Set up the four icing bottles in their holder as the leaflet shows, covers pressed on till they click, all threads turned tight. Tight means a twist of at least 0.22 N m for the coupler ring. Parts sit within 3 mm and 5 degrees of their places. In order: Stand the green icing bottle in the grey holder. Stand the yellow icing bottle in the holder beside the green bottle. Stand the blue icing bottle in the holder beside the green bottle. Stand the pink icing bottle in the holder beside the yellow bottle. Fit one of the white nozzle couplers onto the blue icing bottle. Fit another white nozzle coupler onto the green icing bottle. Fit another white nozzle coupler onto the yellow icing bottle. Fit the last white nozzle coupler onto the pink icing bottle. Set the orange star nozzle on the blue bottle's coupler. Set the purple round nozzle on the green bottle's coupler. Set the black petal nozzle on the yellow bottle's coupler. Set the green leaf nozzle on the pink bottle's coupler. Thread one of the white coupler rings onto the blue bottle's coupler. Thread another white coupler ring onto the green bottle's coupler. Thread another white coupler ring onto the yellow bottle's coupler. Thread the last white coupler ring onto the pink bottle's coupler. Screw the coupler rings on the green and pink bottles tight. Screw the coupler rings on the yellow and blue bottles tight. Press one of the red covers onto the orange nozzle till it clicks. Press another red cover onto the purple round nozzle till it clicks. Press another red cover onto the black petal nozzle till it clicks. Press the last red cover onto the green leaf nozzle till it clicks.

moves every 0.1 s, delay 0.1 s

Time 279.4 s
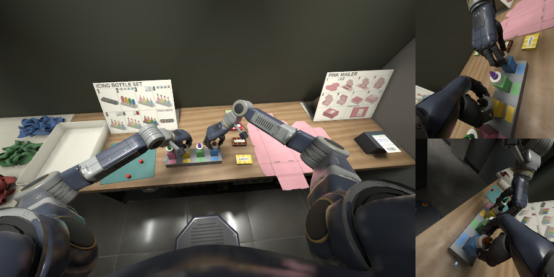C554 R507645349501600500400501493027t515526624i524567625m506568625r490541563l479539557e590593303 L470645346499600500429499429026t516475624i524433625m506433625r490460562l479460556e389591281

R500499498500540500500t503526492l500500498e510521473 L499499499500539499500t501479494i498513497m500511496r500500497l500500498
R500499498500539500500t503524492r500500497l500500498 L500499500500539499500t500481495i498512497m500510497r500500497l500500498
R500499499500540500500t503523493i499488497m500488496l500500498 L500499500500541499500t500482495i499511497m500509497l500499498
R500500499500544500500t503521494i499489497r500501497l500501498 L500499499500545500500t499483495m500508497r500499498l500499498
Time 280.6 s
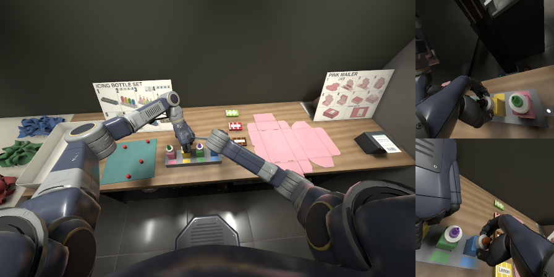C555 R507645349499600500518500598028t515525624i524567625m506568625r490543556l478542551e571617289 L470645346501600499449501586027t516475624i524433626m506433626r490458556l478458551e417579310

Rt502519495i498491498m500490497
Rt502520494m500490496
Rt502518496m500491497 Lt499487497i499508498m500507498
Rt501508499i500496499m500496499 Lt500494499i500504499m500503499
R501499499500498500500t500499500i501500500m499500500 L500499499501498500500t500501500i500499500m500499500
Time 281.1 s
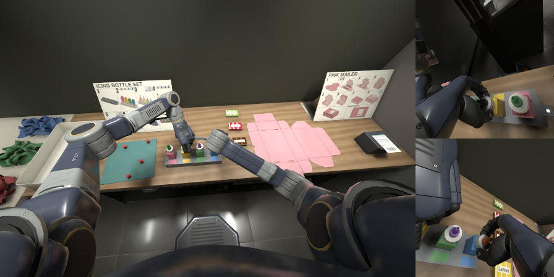C555 R507645349499600500518500598028t515525624i523567626m507568625r490543556l478542551e571617289 L470645346500600499449501586027t516475624i524433626m506433626r490457556l478458551e417579311

R500499499500482500500t500498500i500502500m500502500e515496497 L500499499501482500500t500502500i500498500m500498500e485503491
R500499499499460500500t500498500i500503500m500503500 L500500498500460500500t500503500i499497500m500497500
R501499499500448500500t500497500i500504500m500504500e540484494 L500500498500448500500t500503500i499496500m500496500e459514468
R501499498500446500500t500495500i500506500m500505500r500498502l500499501 L500499499500446500500t500505500i500493500m500494500r500502503l500501501
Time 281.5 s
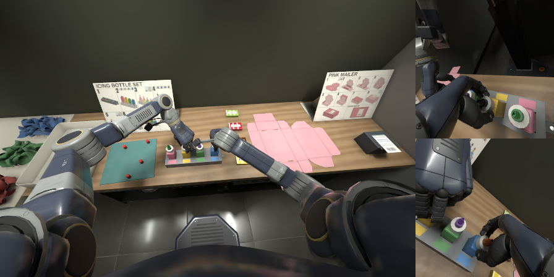C554 R507645349500600499468501595034t515521625i524570626m506571626r490543556l478542551e582613287 L470645346500600500413500550035t516479624i523430626m506429626r490457556l478458551e404583302

R501500498500447500500t500497500r500498506l501498505 L500499499500448500500t500502500i500495500r500501503l501502505e465511463
R501500499500450501500r500500505l500499503 L500499499501450499500r500502506l500501504
R501499500500453501500r500500503l501499505 L500499499501453500500i500500499m500500499r500501503l501502504e477502471
R500498500500456501500r500500502l500499504 L501500498500456500500r500503504l500501504e486507475
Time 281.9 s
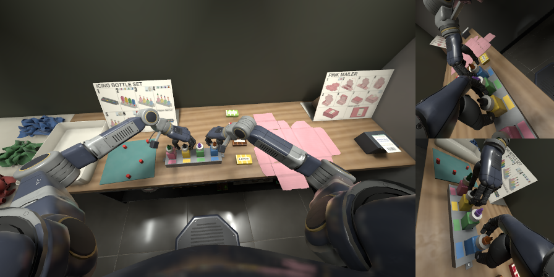C554 R507645349502600500416502554042t515518625i524574626m506575626r490541561l478540555e592603291 L470645346499600500401499484042t515481624i523425626m506425626r490459560l478460555e393586290

R500499500499458501500r500500502 L501500498500458499500r500502503l501501504e498526473
R500499500499458501500r500500502 L501499498500458499500r500501503l500499503e507535475
R499498499500458501500r500500502l501500501 L500499499500458500500l501500502
R500499499500456501500r500500502l501500501 L500499499500456501500r500499501
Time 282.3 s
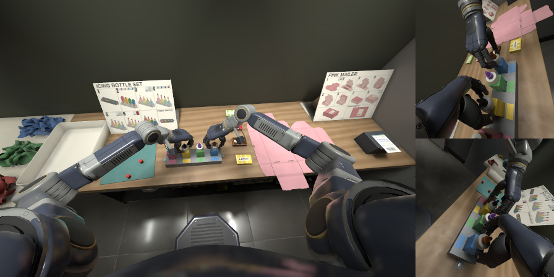C554 R507645349501600500401501484042t515518625i524574626m506575626r490541564l478539559e589593305 L470645346500600500437500423041t516481624i524425625m506425625r490461564l479461559e392598277

R500500499500452500500r500500502 L500499499500451501500r500499501
R500499499500448500500 L500500500500447501500r500499501
R500499499500446500500r500499501e451477532 L500501500500446501500e545526513
R500499500500452500500 L500500498500452501500
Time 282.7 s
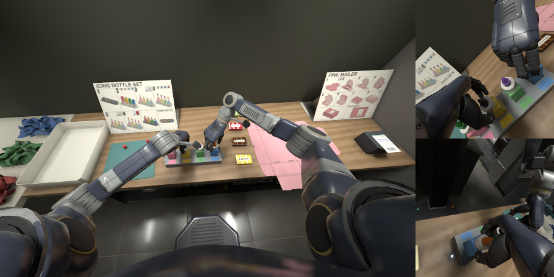C554 R507645349500600500441500419042t515518625i524574626m506575626r490541565l479539559e571585318 L470645346501600500509500400041t516481624i524425625m506425625r490460566l479461560e408612277

R500499500500473500500 L499500497500472501500
R500499498500492500500
L500501498
hold
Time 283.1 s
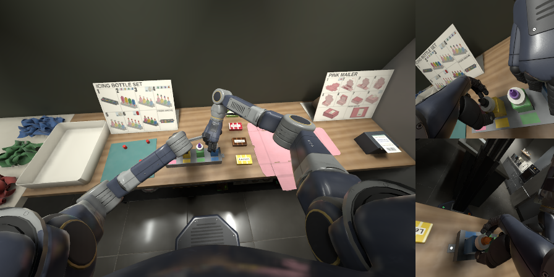C554 R507645349500600500463500407042t515518625i524574626m506575626r490540566l479539559e565583321 L470645346501600500533500406041t516481624i524425625m506425625r490460566l479461560e414614279

R501500499t500506500i500494500m500494500 Lt499495500i500505500m500504500
R501501500500501500500 L500501499499501501500i500510500
R501501500500502500500t500506500i500494500m500494500 L500501499499502502500i500504500m500504500
R501500499500503500500t500505500i500495500m500495500 L500500499500502501500t500496500i500504500m500504500
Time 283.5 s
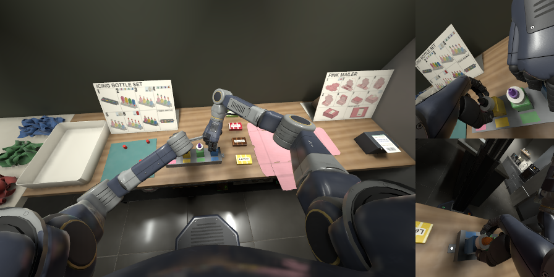C554 R507645349500600500461500408031t515524625i524569626m506570626r490540566l479539559e565583321 L470645346499600499532500405032t515477624i524431625m506429625r490460566l479461560e414614280

R501499498501509500500t500501499i500497499m500498499 L500500499500509500500t500501500i500499500m500504500
R500500499501528499500t501514497i499492498m500493497r500500499l500500499e525509489 L500500499500529500500m500504500e475492489
R500500499500546499500t503525492i498488496m499488495r500500497l500500497 L500500499500547500500t501490498i499504499m500503499l500500499
R501500499500554500500t504527491i498487496m499487495l501500497e545520471 L500499498500553500500t502476494i499511498m500508497r500500497l500500498e456472491
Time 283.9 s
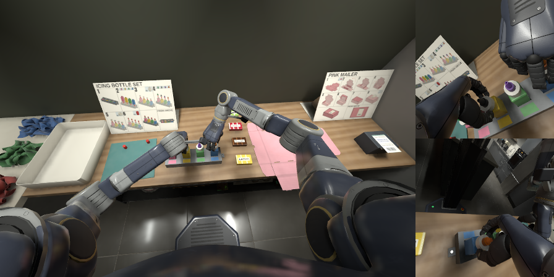C554 R507645349501600500428501430028t514525624i524567625m506568625r490540565l479539558e576587316 L470645346498600500491499400030t515477624i524431625m506433625r490460566l479461560e405610276

R501499499501553501500r500500497 L501499498500553499500t503466488i498517495m500513494l501500497
R501499499501548501500t503524492r500500497l501501498e533515469 L500500498500548499500t502469489r500500497
R500499500500544501500t503523493l500500498 L500499499500544499500t502471489i498518494m500514494r500500497l501499497
R500500499500542500500t503522494m500488496r500500497l500500498e515519472 L499499499500542499500t501474491i498517495m500513495r500500497
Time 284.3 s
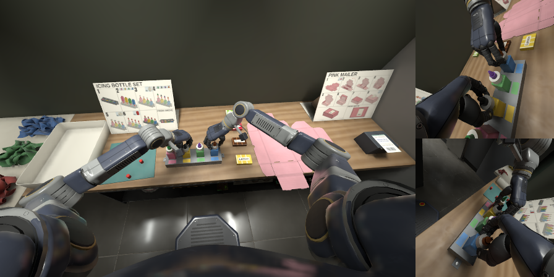C554 R507645349501600500400501498027t515526624i524567625m506568625r490540561l479540555e591594302 L470645346498600501426499432026t516473624i524432625m506433624r490460562l479461556e391595279

R501500498500542500500t503521494i498488497m500489496l500500498e507523472 L500499500500542499500t501476492i498515496m500512496r500500497l500500498
R501499499500542500500t502519495i498489498m500490497r500501497l500501498 L500499500500542500500t501479494i498513497m500510497r500500497l500500498e510492522
R500500499500544500500t502519495i498490498l500501498e495521479 L501499499500544500500t501481494i498511497m500509497l500500498
R500500499500546500500t502518495m500491497l500501498 L501499498500547499500t501484496i498510498m500507498r500499498l500499498
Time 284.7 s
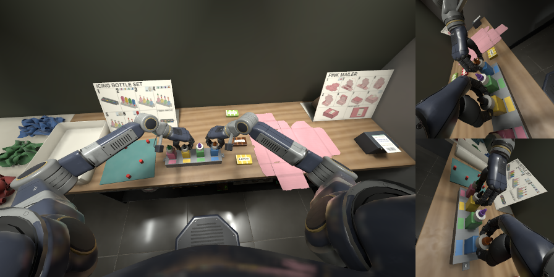C554 R507645349500600499419501559027t515525624i524567626m506567625r490541558l479540553e592604291 L470645346499600501400499490026t515474624i525432625m506433625r490460559l479460553e393589288

R501500500500549500500t502516495i498491497m500492497r500501499 L501499499500550499500t501486496i498509498m500506498l500499498
R501499500501552499500t502515496m500493497l500501499 L501499499500552500500r500499499e535485541
R500500499500495500500i498492498r499501499 L500499499500495500500r499499499l500499499
Ri499492498r499501499
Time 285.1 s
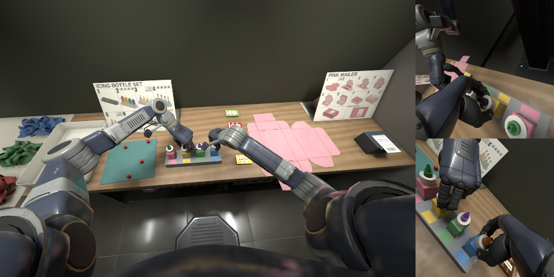C555 R507645348499600498451501587028t516525624i524567625m506567625r490542557l478541551e585612285 L470645346500600501406500533027t515475624i524432626m506433625r490459557l478459552e400586297

Rm500494498
Rt499515496r500501499 Lr500499499l500499499
R501499500
Rt499518496i498491498m500493498 Lt503484496i498510497m499508497r500498499
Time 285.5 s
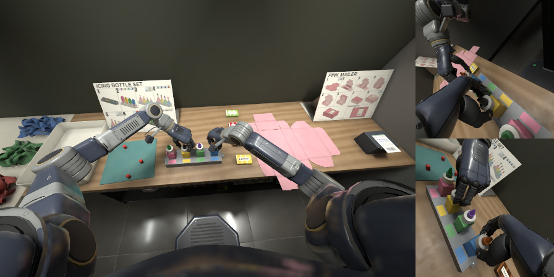C554 R507645349499600499442501582028t516525624i524567625m506567625r490543556l478542551e588610286 L470645346500600501403500524027t514475624i524432626m506433625r490458556l478458551e399588295

R500499499500510500500t500522494i498488497m500491497 L500499499500510500500t503482495i498511497
R500499499500531500500 L500500498500531500500
R500500499500546500500e466519499 L500500499501546500500t503481495m500508497e535484535
R501500499500551499500t501520495i498489497 L500500499500551500500t502480495i498512497
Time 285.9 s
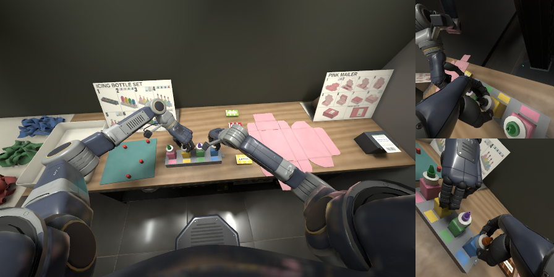C554 R507645349498600499479501598027t515525624i524567626m506568625r490543556l478542551e579616285 L470645346501600501421500561027t515475624i524432625m505434625r490457556l478458550e407584303

R501499499501542499500t501519495i498490497 L500499499500541500500
R500499498501522499500t501518495m500492497 L500499499500521500500
Rt502517495i499491497
Rt502517496i499491498 Lt501481495i499512497
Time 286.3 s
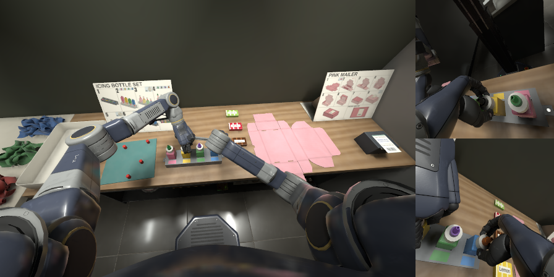C555 R507645348499600499518501598028t514525624i524567625m506568625r490543556l478542551e570618287 L470646346502600500449501586027t516474624i523432626m505434625r490457556l478458550e416581309

R501499499
Rt502518495 Lt501482495i499511497m500507498
Rt502517495 Lt501483495
Li498510497
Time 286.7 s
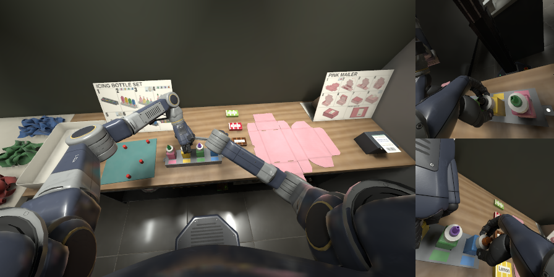C554 R507645349499600500517501598028t514525624i524567626m506568625r490543556l478542551e570618288 L470645346501600500449500586027t516475624i524432626m505434625r490457556l478458550e416581310

R501499500 Lt500484496m501506498
hold
Lt500483495
Rt503518495i498491497
Rt502515497i498492498m500493498 Lt501486496i499508498
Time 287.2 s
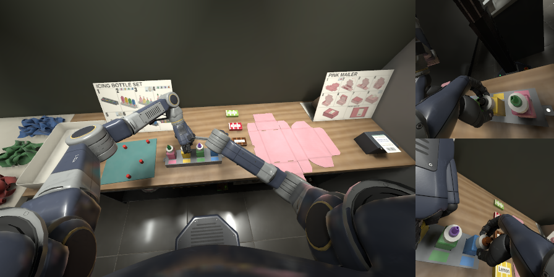C554 R507645349499600500517501598028t514525624i524567626m506568625r490543556l478542551e570618288 L470645346501600500449500586027t515475624i524432625m506434625r490457556l478458550e416581310

R500499499500499500500t501506499i499497499m500497499 L500499498500499500500t500495499i500503499m500502499
R500499499500496500500t500499500i500501500m500501500 L500499498500496500500t500501500i500499500m500499500
R500500499500478500500t500498500i501502500m500502500e519496494 L500499499500478501500t500502500i500498500m500498500e482504489
R500500498500457500500t499497500i500503500m500503500 L500499499500457501500t500503500i499497500m500497500
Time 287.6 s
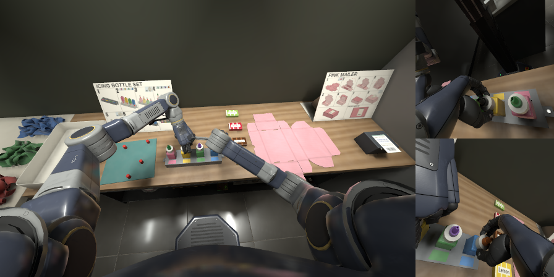C555 R507645349499600499510501600031t515523624i524568626m506568625r490543556l478542551e574617286 L470646346501600501443500582030t515477624i524431625m506433625r490457556l478458550e412582307

R500499498500448500500t499497500i500504500m500505500e541483496 L500499498501447500500t501504500i500496500m500496500e459516465
R500499498500446501500t500495500i500506500m500505500r500498503l500500502 L500499498501446499500t501504500i500495500m500494500r500501502l500501501
R501500499499448501500t501498500r500498506l500499504 L500499499500448499500t500503500i500497500r500502506l501502505e469513462
R501500499499451501500r500498506l501498506 L501499499500451500500r500502504l500502504
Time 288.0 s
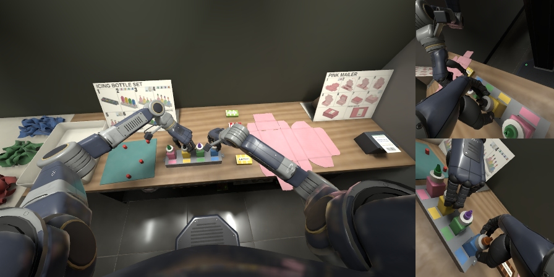C554 R507646349500600499445501584038t514520624i524572626m506573625r490542556l478542551e587611287 L470646346500600501404499527038t515480624i524427625m506428625r490457556l478458551e399588296

R500499500500453501500m501501500r500500503l500499504 L501500499500453500500r500502506l501502506
R499499500500454501500r500500502 L501500498500454500500r500501505e495527467
R500498499500454501500r500500502l500500502 L501499498501455500500r500501505l501500504e507538468
R499498499499454502500 L500499499501454500500r500500502l500500502
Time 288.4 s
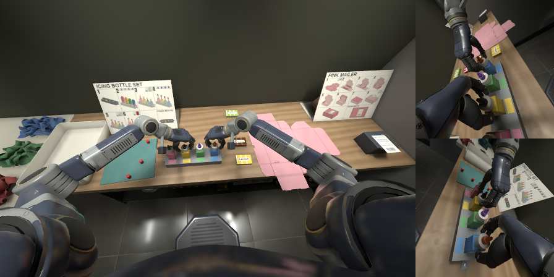C554 R508646349502600499402502518041t515519624i524575626m506575626r490540563l478540557e591596300 L470646346499600500414499449042t515482624i524425625m506425625r490460564l479461558e393599277

R499498499499454501500r500500502 L500499499500454500500r500500501
R499499499500452500500r500500502 L500499499500451500500
R500500499500448500500r500500502l501499501 L500500500500448501500
R500500499500446501500e454477533 L500500500500446501500
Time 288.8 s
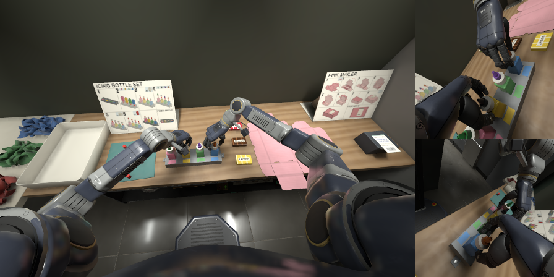C554 R508645349502600499415501448041t515519624i524575626m507575626r490540565l478540559e578589314 L470645346500600500470500405042t515482624i524425625m506425625r490460566l478461559e405612272

R500499499500447501500 L500500498500446501500
R500498499500465500500 L500501497500463501500
R500499498500487499500 L500501497500485502500
hold
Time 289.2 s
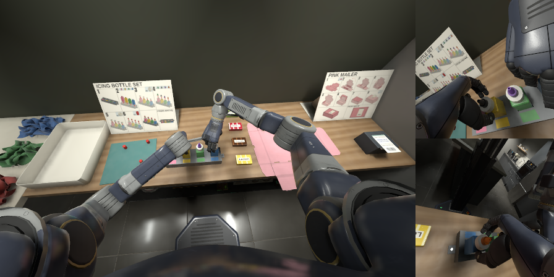C555 R507645349501600499461500408041t515519624i524575626m507575626r490540566l479539559e564583321 L470645346500600500533500405042t515482624i524425625m506425625r490460566l478461559e418617276

hold
hold
hold
hold
R500501499
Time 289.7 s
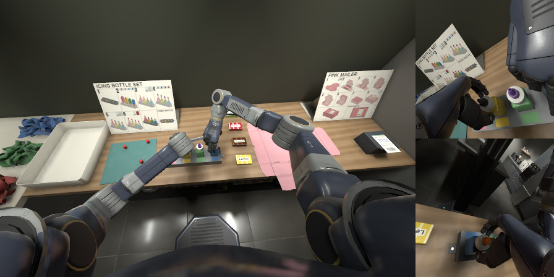C554 R507645349502600500462500408041t515519624i524575626m507575626r490540566l479539559e564583321 L470645346498600500533500406042t515482624i524425625m506425625r490460566l478461559e418617277

hold
hold
R500499499
hold
Rt500505500i499494500m500495500 L500500499500501499500t500495500i500505500m500506500
